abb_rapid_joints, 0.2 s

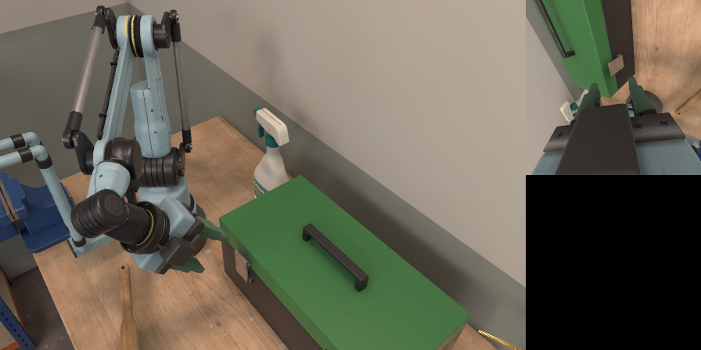R joints 35 -12 106 33 111 -29, 238 -33 219, 0 62 -79, 0 -79 -62, 52. Camera 640 -221 771, -60 44 -67, 60 80 0
MoveAbsJ [34.8,-11.9,105.5,32.8,110.6,-28.5], vmax, fine, tool0;
g_MoveTo 52.2;

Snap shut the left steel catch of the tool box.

MoveAbsJ [36.2,-11.8,102.3,32.3,111.3,-29.8], vmax, fine, tool0;
g_MoveTo 85.0;
